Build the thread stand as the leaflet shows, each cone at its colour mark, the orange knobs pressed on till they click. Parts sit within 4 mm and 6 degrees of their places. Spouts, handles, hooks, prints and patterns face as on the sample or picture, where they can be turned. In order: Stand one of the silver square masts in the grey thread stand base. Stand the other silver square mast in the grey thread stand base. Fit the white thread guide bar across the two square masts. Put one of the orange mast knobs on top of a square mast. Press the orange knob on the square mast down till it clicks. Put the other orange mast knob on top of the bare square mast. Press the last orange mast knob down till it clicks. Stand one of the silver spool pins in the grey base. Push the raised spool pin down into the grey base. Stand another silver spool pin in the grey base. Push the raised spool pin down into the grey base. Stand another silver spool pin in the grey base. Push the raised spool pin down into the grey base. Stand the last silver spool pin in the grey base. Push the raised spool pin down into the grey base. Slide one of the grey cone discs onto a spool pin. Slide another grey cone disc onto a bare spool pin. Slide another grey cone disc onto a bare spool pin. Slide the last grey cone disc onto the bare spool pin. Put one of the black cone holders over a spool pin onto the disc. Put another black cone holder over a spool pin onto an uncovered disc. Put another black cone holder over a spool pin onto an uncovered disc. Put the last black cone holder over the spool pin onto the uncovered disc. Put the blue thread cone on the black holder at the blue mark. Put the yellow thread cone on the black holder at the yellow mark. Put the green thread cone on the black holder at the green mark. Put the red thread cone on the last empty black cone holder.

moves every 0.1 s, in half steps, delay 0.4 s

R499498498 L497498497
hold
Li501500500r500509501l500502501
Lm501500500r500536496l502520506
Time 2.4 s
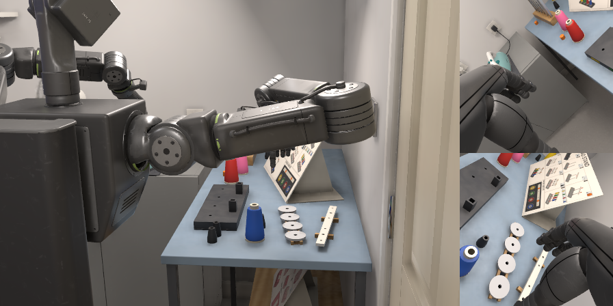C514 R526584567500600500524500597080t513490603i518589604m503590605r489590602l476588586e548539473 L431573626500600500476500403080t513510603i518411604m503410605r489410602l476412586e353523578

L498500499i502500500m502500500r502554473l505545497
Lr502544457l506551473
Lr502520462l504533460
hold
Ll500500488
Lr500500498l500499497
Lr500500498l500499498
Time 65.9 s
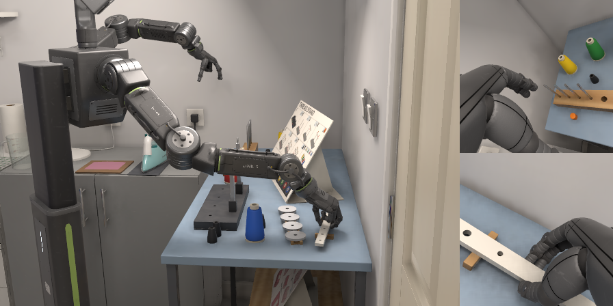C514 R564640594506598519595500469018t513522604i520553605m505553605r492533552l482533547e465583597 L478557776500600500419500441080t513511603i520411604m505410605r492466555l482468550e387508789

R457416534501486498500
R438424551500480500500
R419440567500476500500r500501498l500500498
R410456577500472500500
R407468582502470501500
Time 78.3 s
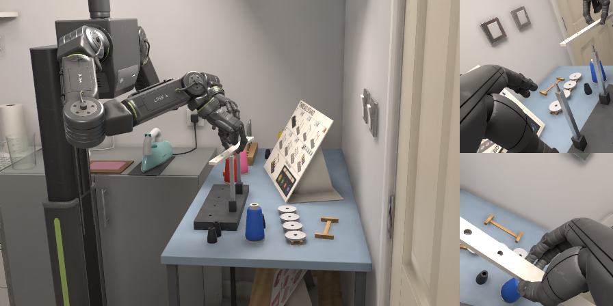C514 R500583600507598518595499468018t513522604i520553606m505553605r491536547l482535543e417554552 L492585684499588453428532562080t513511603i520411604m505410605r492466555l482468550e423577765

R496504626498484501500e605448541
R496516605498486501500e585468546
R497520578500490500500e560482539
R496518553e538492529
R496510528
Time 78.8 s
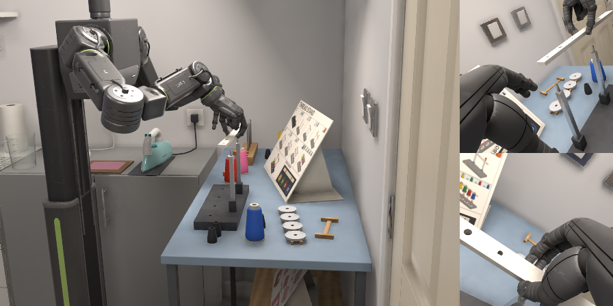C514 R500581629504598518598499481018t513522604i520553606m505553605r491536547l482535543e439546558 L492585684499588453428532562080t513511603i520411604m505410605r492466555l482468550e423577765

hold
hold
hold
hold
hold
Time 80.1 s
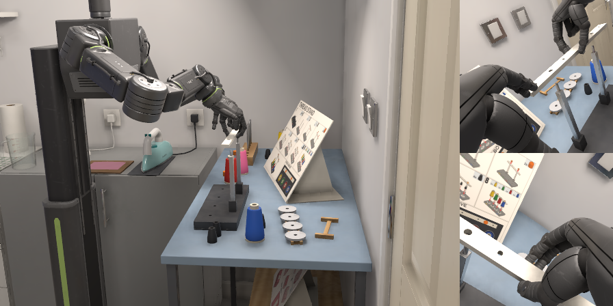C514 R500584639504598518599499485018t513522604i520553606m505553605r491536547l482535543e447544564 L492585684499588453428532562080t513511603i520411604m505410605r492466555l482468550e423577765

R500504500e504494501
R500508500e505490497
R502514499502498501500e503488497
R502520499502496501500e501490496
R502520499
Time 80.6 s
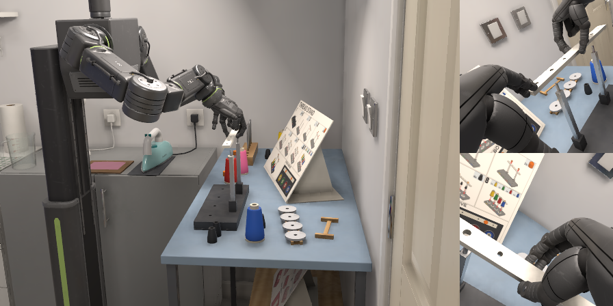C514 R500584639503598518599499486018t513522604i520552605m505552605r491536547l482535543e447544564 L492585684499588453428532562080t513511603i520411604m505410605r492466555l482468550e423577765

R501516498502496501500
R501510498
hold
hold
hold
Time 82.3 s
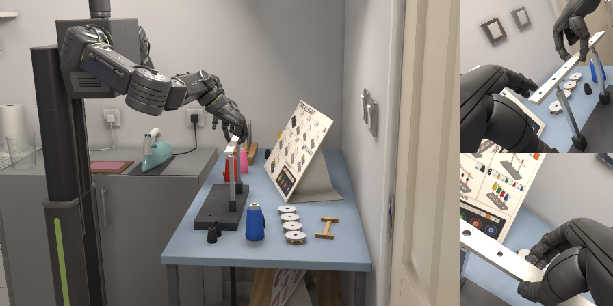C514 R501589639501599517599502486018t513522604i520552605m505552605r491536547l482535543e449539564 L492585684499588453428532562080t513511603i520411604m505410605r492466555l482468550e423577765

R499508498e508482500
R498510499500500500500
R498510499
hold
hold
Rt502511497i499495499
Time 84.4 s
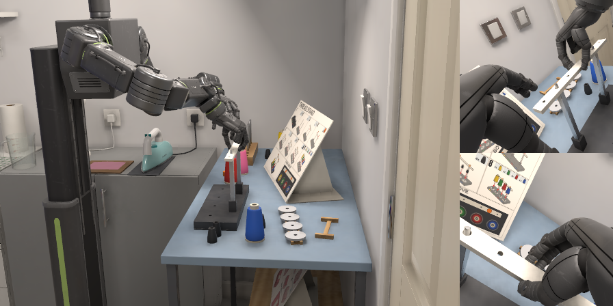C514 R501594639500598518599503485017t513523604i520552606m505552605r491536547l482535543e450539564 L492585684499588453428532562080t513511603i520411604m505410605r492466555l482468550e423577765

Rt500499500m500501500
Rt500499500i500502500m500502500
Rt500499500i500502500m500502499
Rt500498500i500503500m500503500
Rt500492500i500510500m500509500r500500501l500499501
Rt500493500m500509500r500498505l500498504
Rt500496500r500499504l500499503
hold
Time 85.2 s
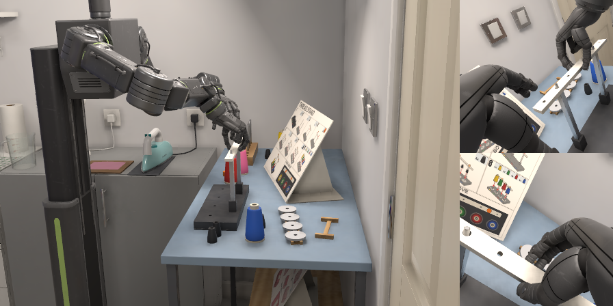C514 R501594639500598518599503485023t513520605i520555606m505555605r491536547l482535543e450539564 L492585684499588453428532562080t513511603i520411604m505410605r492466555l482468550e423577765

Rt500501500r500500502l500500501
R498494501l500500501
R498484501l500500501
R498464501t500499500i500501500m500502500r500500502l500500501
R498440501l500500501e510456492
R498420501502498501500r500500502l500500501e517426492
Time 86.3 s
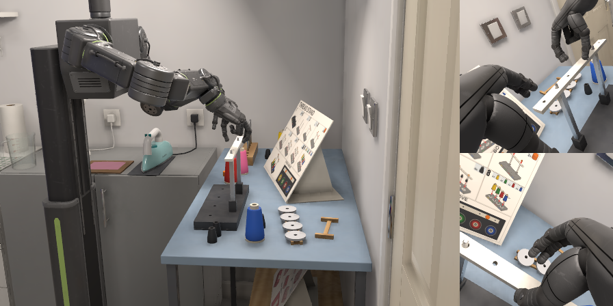C514 R501582639500598518599503486039t512514605i520565606m505566605r492534555l482534548e452529563 L492585684499588453428532562080t513511603i520411604m505410605r492466555l482468550e423577765

Rl500499501
R498496499
hold
hold
hold
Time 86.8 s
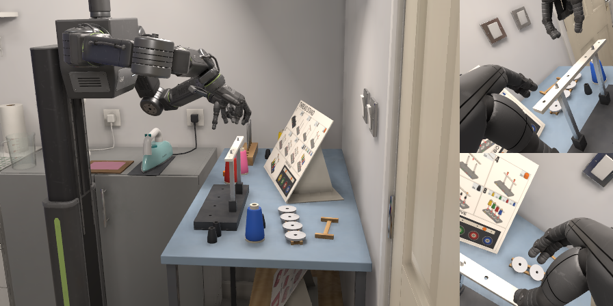C514 R501573639500598518599503486040t512513605i520565606m505566605r492534555l482533549e453519563 L492585684499588453428532562080t513511603i520411604m505410605r492466555l482468550e423577765

R493500502501498502500
R490504508503496505500e498518499
R482508514506490508500e493534496
R476510518509486511500e489548495
R469512521513482514500e482560491
R466512520516478517500e474574491
R462512517520476518500e462586487
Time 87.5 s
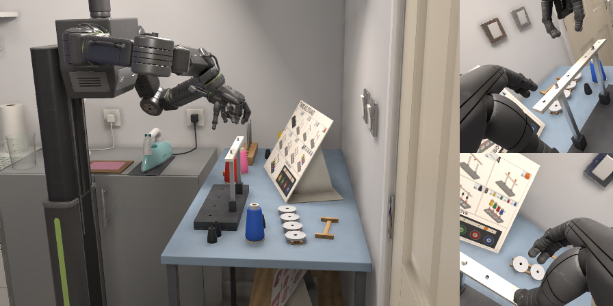C514 R500574640497598520599505488040t512513605i520565606m505566605r492534555l482533550e453521563 L492585684499588453428532562080t513511603i520411604m505410605r492466555l482468550e423577765

R460512510522474517500e450592484
R459512499525472515500e438596485
R459512484526472511500e424596483
R459514468526474509500e409594483
R459516451526476505500e398588484
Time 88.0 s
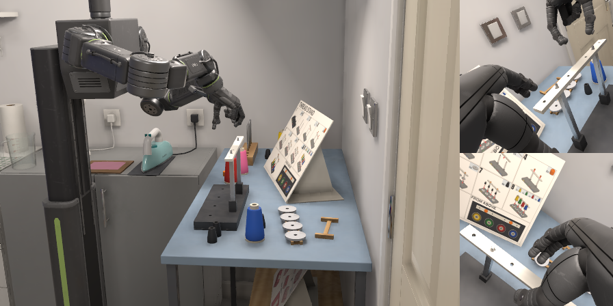C514 R494576644484595528599516503040t512513605i520565606m505566605r492534555l482533550e447536561 L492585684499588453428532562080t513511603i520411604m505410605r492466555l482468550e423577765

R459518437523478500500e388578486
R457522422520480495500e380564485
R454524411515482492500e373548486
R451526401511484489500e373534488
R448526396506484487500e375518486
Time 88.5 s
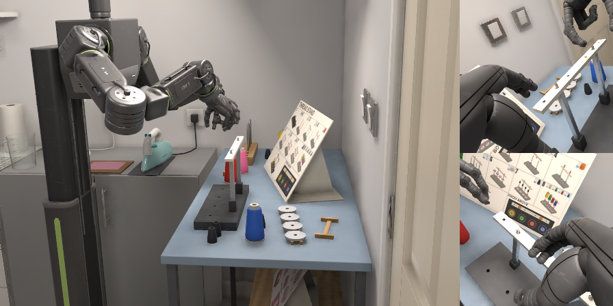C514 R485578640471587540595521525040t512513605i520565606m505566605r492534555l482533550e429554557 L492585684499588453428532562080t513511603i520411604m505410605r492466555l482468550e423577765

R444524393500484485500e379504487
R444520395494486484500e387490488
R443514399492486483500e397480488
R445510408488486482500e408474489
R448504417488484484500
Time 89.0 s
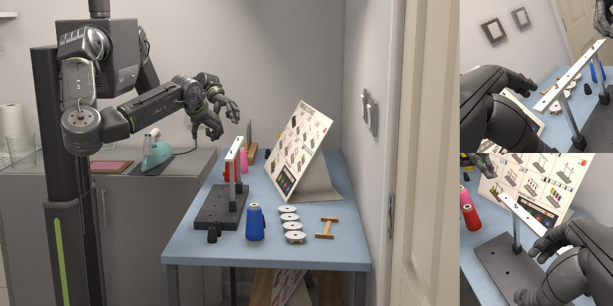C514 R476583621471585545592511538040t512513605i520565606m505566605r492534555l482533550e403561554 L492585684499588453428532562080t513511603i520411604m505410605r492466555l482468550e423577765

R455500430487484486500
R461498439487486488500e448466492
R468496452489488489500e458468493
R475496464490490491500e469472493
R482496476e481480495
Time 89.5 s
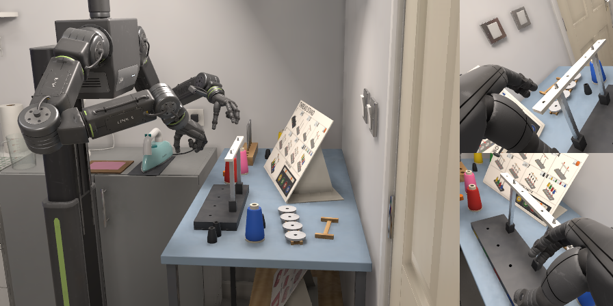C514 R465586601478590537588502547040t512513605i520565606m505566605r492534555l482533550e384556552 L492585684499588453428532562080t513511603i520411604m505410605r492466555l482468550e423577765

R489498487495496496500
hold
hold
R498498501
hold
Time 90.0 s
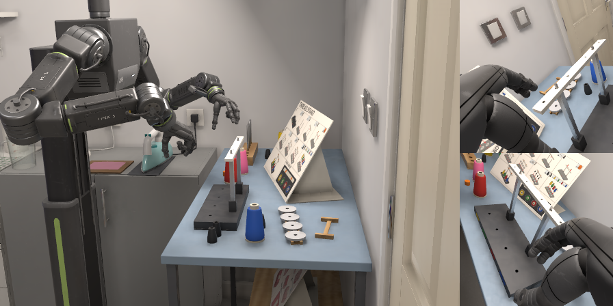C514 R460585592482594530585500553040t512513605i520565606m505566605r492534555l482533550e377551551 L492585684499588453428532562080t513511603i520411604m505410605r492466555l482468550e423577765

hold
hold
hold
R497498503
R496498505
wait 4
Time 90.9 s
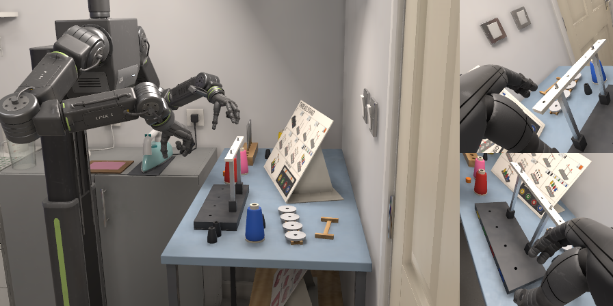C514 R460585592482594529585500553040t512513605i520565606m505566605r492534555l482533550e377551551 L492585684499588453428532562080t513511603i520411604m505410605r492466555l482468550e423577765

L497504510501502498500t500495501i500508501m500506500
L496512522502504499500t500489501i500514501m500511500
L494526544507508498500t500489501i500514501m500512500
L490536566509514496500t500488500i500511500m500512500
L484540589514520494500t500488500i500510500m500512500
L476538608519526491500t500489500i500503500m500511500
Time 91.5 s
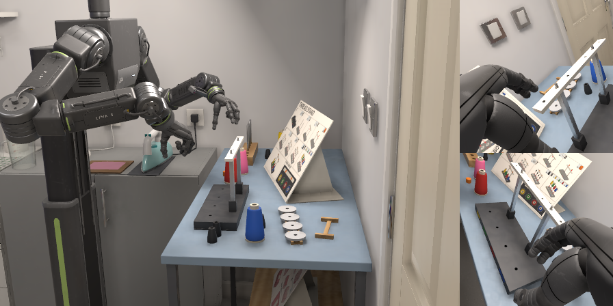C514 R460585592482594529585500553040t512513605i520565606m505566605r492534555l482533550e377551551 L492586685499589454429532563075t513505604i520419606m505416605r492466555l482468550e422576766

L472532617524532488500t500495500i500504500m500505500
L469528618526536489500t500501500i500500499m500501500e474426563
L471530612528538489500t500489499i500507499m500505499r500500499l501500499
L476536608530540490500t500499500i500502500m500502500r500500501l501500500
L488552596530540488500t500490499i500505500m500506499r500500499l500500499
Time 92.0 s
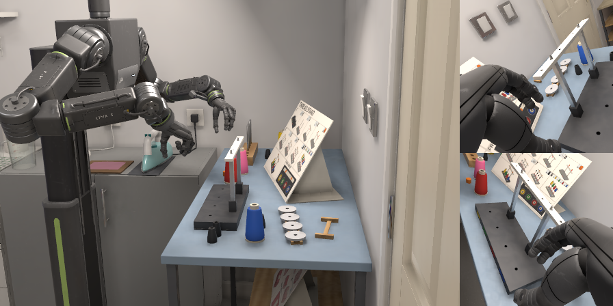C514 R460585592482594529585500553040t512513605i520565606m505566605r492534555l482533550e377551551 L488594705497594465442527577044t513489605i520432606m505433605r492466555l482468550e417565779

L502572584530540488500t500503500i500498500m500499500r500500501l500500501
L516594562528538487500
L527610539526534489500
L526612520523530492500
L521604506519524493500
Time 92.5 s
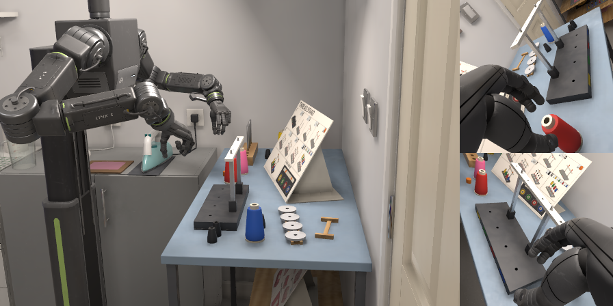C514 R460585592482594529585500553040t512513605i520565606m505566605r492534555l482533550e377551551 L486603724498599483465515593033t513483604i520437605m505437605r492466555l482468550e415555786

R498500499 L513578499514518494500l500500499
L507554498
L502528501505506497500
L500512500502502499500
hold
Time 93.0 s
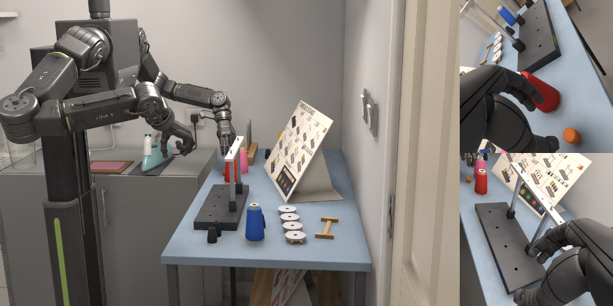C514 R460585592482594529585500553040t512513605i520565606m505566605r492534555l482533550e377551551 L491625730502600498485503599040t513487604i520434605m505435605r492466556l482468551e422564780

hold
hold
hold
L498506499
L498516499
L500532500
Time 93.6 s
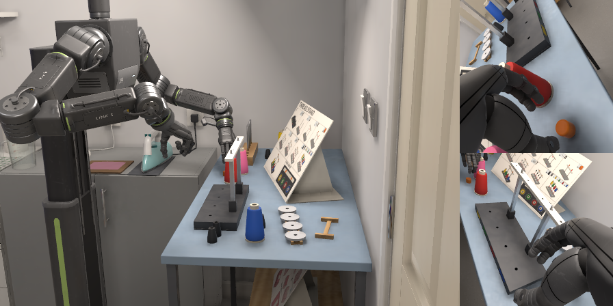C514 R460585592482594529585500553040t512513605i520565606m505566605r492534555l482533550e377551551 L491628730504600500488500599040t513487604i520434605m505435605r492466556l482468550e423565778

L500544500
L500550500
L498550499502500501500t500497500i500502500m500502500
L496542499t500495500i500505500m500504500
L496530499
L496518499t500496500i500504500m500504500
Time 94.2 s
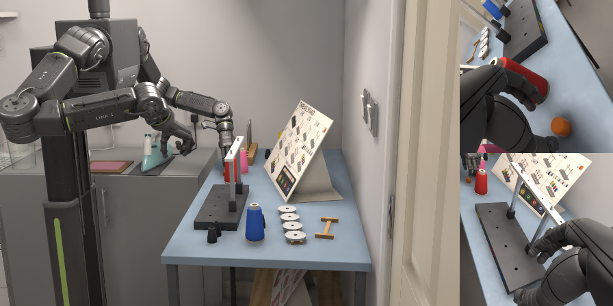C514 R460585592482594529585500553040t512513605i520565606m505566605r492534555l482533550e377551551 L491634730503600500488500599040t513487604i520434605m505435605r492466556l482468550e424568775

Lt500496500i500504500m500504500
Lt500496500i500504500m500504500
Lt500496500i500504500m500504500
Lt500496500i500504500m500504500
Lt500496500i500504500m500504500
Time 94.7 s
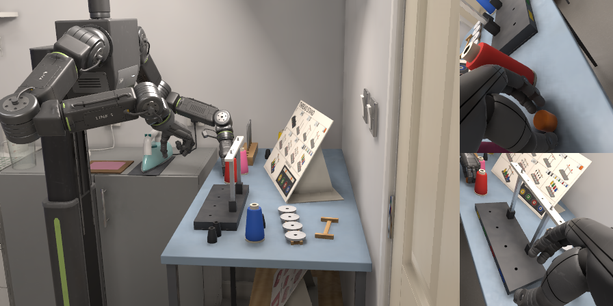C514 R460585592482594529585500553040t512513605i520565606m505566605r492534555l482533550e377551551 L491641729503600501488500599030t513482604i520439605m505440605r492466556l482468550e424571773

Lt500496500i500504500m500504500
Lt500496500i500504500m500504500
Lt500501500i500504500m500499500
Lt500496499i500501500m500501500r500500499
L499494502t500491497i499501499m500503498r500500498l500499499
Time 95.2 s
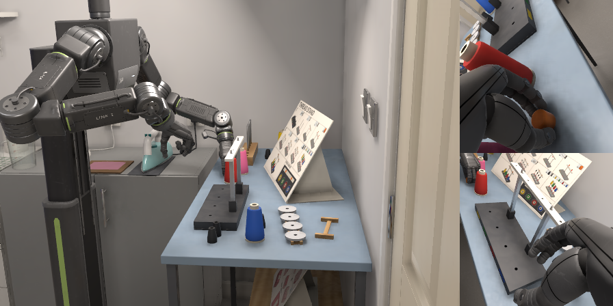C514 R460585592482594529585500553040t512513605i520565606m505566605r492534555l482533550e377551551 L491641729503600501488500599018t513477605i520446605m505446605r492466556l482468550e424571773

L499482502i499501499r500500497l501500498
L497460497t500493499i499503499m500503499l501500498
L490432491t500495499m500504499r500500498l501500498
L477408477498498499500r500500498l500500498
L464394457499496498500t501493498r500500498l500500498
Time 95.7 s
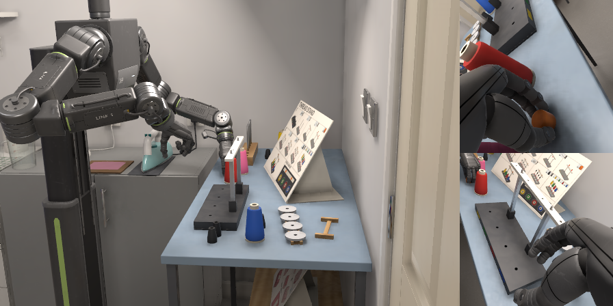C514 R460585592482594529585500553040t512513605i520565606m505566605r492534555l482533550e377551551 L491640729503600501488500599016t513475604i520446605m505446605r492466554l482467549e424571773

L452390435498494499500t501492498r500500498l500500498
L446394417498494499500t501491498i500504499m500504499r500500498
L446400402499494502500r500500498l500499498
L453406394499492502500t500492498m500505498r500499498e506516485
L465412387498492501500
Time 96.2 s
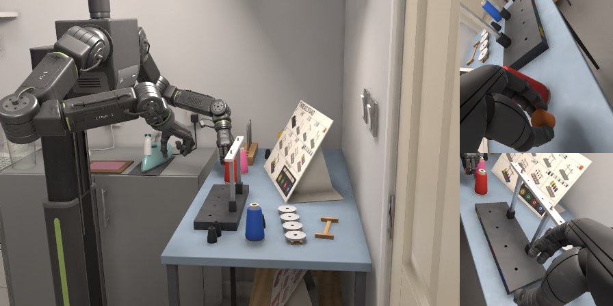C514 R460585592482594529585500553040t512513605i520565606m505566605r492534555l482533550e377551551 L488625725504600501486500599016t513475604i519447605m505447605r492466551l482467546e421563780

L481416381498490499500e549542451
L501420376498490499500r500499499l500499499e586534445
L520426375498490499500e615520438
L537434373498490499500e634506429
L551440375498490499500e640492420
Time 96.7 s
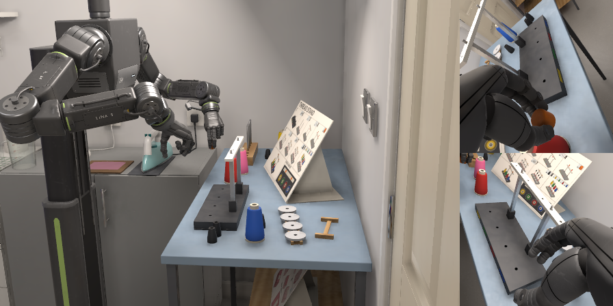C514 R460585592482594529585500553040t512513605i520565606m505566605r492534555l482533550e377551551 L479606704503600501481499598015t513475604i520447605m506447605r492465549l482466544e423566777

L559446377498490499500r499499499e640478414
L565452377498490499500e635462409
L567456377498490499500e627450407
L570460376498490499500e620436403
L570466374500490500500e609428397
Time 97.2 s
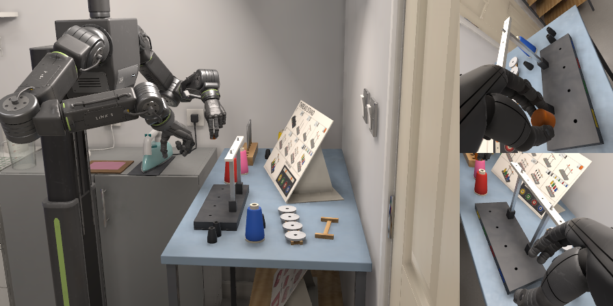C514 R460585592482594529585500553040t512513605i520565606m505566605r492534555l482533550e377551551 L485592678504600501474500597015t513475604i520447605m506447605r492465548l482465543e449568762

L568470374500492500500e593430389
L560474371499492498500e569448378
L551480369499492498500
L530490376e531472380
L506504390498494499500e520474398
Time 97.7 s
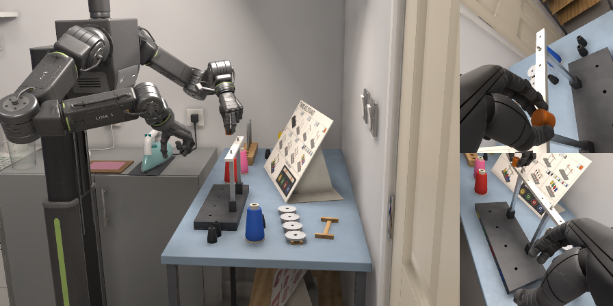C514 R460585592482594529585500553040t512513605i520565606m505566605r492534555l482533550e377551551 L500583650503600502467499594015t513475604i520447605m506447605r491464547l482465543e473556742

L488512416e510482426
L479514442
L480512467
hold
hold
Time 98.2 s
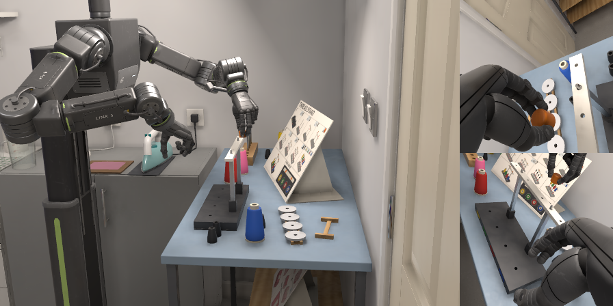C514 R460585592482594529585500553040t512513605i520565606m505566605r492534555l482533550e377551551 L506582627503600502463499593015t513475604i520447605m506447605r491464547l482465543e481549719

hold
L498500501
hold
hold
L491502502
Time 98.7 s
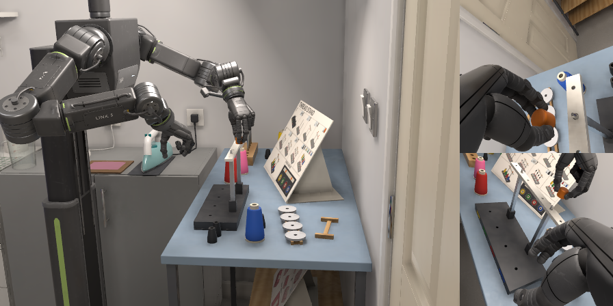C514 R460585592482594529585500553040t512513605i520565606m505566605r492534555l482533550e377551551 L504584621503600501463500593015t513475604i520447605m506447605r491464547l482465543e480550716

L484504500
L472510496
L466514495
L468516495
L476514496
L486508498
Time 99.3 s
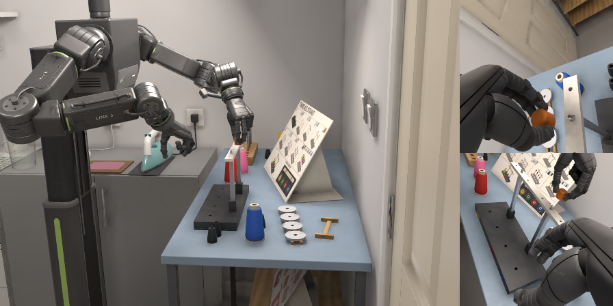C514 R460585592482594529585500553040t512513605i520565606m505566605r492534555l482533550e377551551 L502584621503600501463500593015t513475604i520447605m506447605r491464547l482465543e480551715

hold
hold
L497500503
hold
hold
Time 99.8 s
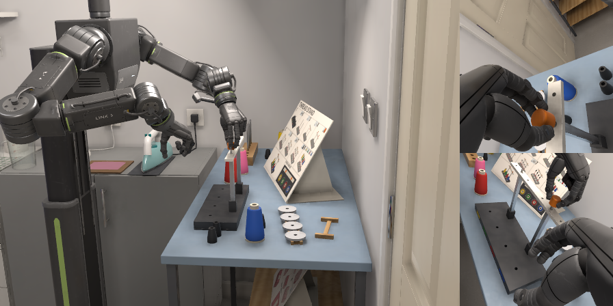C514 R460585592482594529585500553040t512513605i520565606m505566605r492534555l482533550e377551551 L498587619503600501463500593015t513475604i520447605m506447605r491464547l482465543e479553715

hold
L497502503496500499500
L499504504492500498500
L498506506490500497500
L498506506490500497500
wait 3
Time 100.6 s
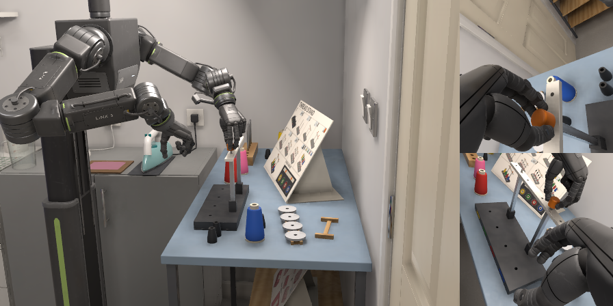C514 R460585592482594529585500553040t512513605i520565606m505566605r492534555l482533550e377551551 L498588620504600498463503593015t513475604i520447605m506447605r491464547l482465543e478554716

hold
L497504503t501488497i499506498m499506498
L497510503t501487496
Li499507498m500507498
hold
hold
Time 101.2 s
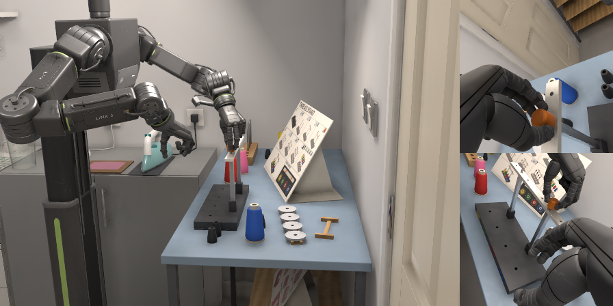C514 R460585592482594529585500553040t512513605i520565606m505566605r492534555l482533550e377551551 L497589620505600496463506593015t513475604i520447605m505447605r491464547l482465543e477555717

Lt501492498i499504499m499505498
hold
hold
Lt500496499i500502499m500503499
L499498502t499500500i501500500m501500500
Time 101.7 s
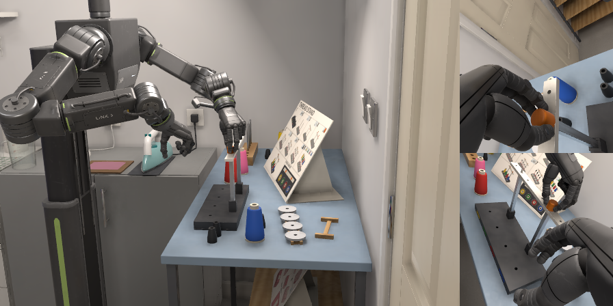C514 R460585592482594529585500553040t512513605i520565606m505566605r492534555l482533550e377551551 L497590620505600496463506593014t513474604i520447605m505447605r491464547l482465543e477556717

Lt500501500i500499500m501499500
L499496504t500501500i500498500m500498500
L497486503t500502500i500498500m500498500
L497476503t500502500i500497500m500497500
L498470501501500504500t500506500i500494500m500494500r500502502l500500502
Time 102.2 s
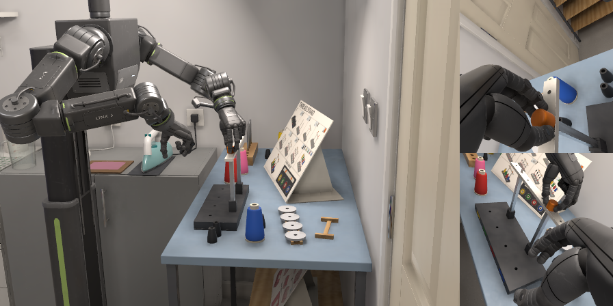C514 R460585592482594529585500553040t512513605i520565606m505566605r492534555l482533550e377551551 L497590620505600496463506593017t513476605i521447605m505446605r491464547l482465543e477556717

L499472502501500511500t499496500i499503500m500504500r501502508l501502507
L502478501502500517500t499494500
L502486501503500518500i500505500m500506500
L502492501503500513500t500494500i500505500m500506500
Lt500495500i500505500m500506500
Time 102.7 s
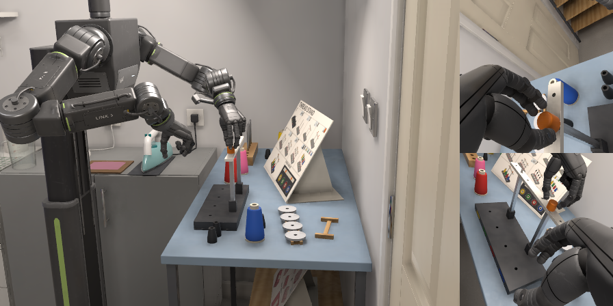C514 R460585592482594529585500553040t512513605i520565606m505566605r492534555l482533550e377551551 L497586620502600496462504593025t513479605i520442605m505442606r491466550l482466545e478554717

Lt500495500i500505500m500506500
Lt500495500i500505500m500506500
Lt500495500i500505500m500506500
Lt500495500i500505500
Lt500497499i500502499m500502499
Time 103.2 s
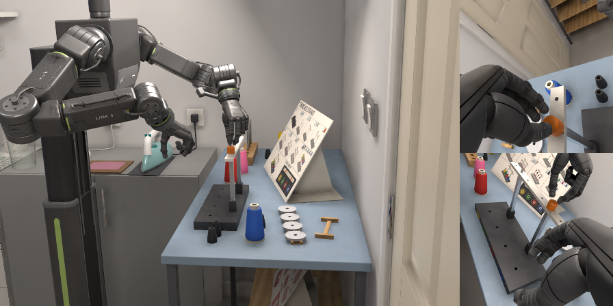C514 R460585592482594529585500553040t512513605i520565606m505566605r492534555l482533550e377551551 L498585619494600498462500593005t512470605i520451605m505452606r492466555l482467550e479552715

Lt501491497i499504498m500505497r500500499l500500499
Lt501487496i499506498m499506497r500500498l500500498
Lt500495499i499502500m500503499r500500497
L498504501l500500498
L498510501t500497499m500502499r500500498
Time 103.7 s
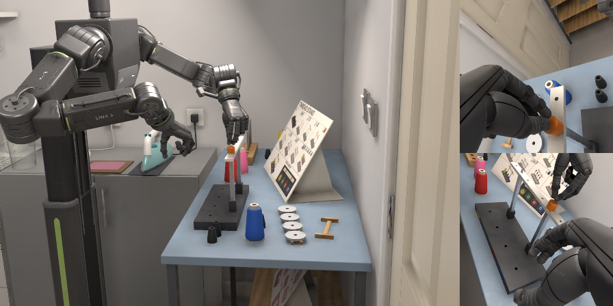C514 R460585592482594529585500553040t512513605i520565606m505566605r492534555l482533550e377551551 L498585620494600498462500593000t513464604i520456605m505457605r492466555l482467550e479552715

L498516501l500499499
L499518504r499500500l500499500
L499520504i500502499r499500501l500500501
L499524504t501491497i500504499m500503499
L501526504t501487495i499506498m499505498r500499499l500500499
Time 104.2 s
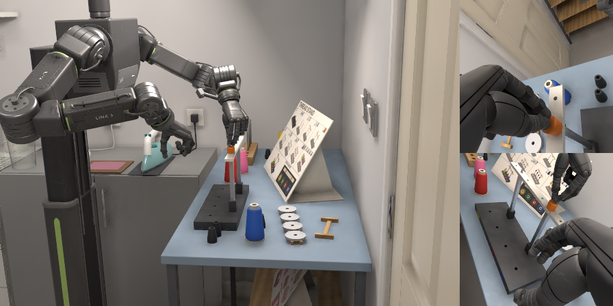C514 R460585592482594529585500553040t512513605i520565606m505566605r492534555l482533550e377551551 L498586619494600498462500593000t513464605i519456605m505458605r492466552l482467547e479553715

L501528504t501486495r500500498
Lt501488496r500500498l501499498
Lm500505498r500500498l501499498
hold
hold
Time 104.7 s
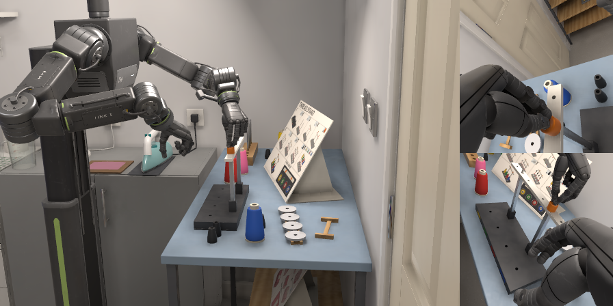C514 R459585592482594529585500553040t512513605i520565606m505566605r492534555l482533550e377551551 L497586619495600497462501593000t513462604i520457605m504459604r491466551l482466546e478553715

L501520504t501491496i498505498m500504498r500499499l500500499
L501512504
L499500504
L499486504t501489496i498506498m500505498
L497478503t501487495i498507497
L495472503t501488495r500500499
R495498505500500500500 Lt501492497i499505498m500504498
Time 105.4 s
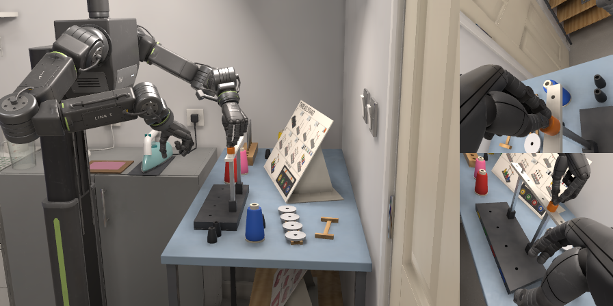C514 R460585592482594529585500553040t512513605i520565606m505566605r492534555l482533550e377551551 L497586619494600497462500593000t513462604i520457606m505459604r492465549l482466544e478553715

R495498503 Lt501491497r500499500
Lt501490496r500500501
L499498502t500491496
Lt500492497i499505498
Lt500493497i499504498m499503498r500500499
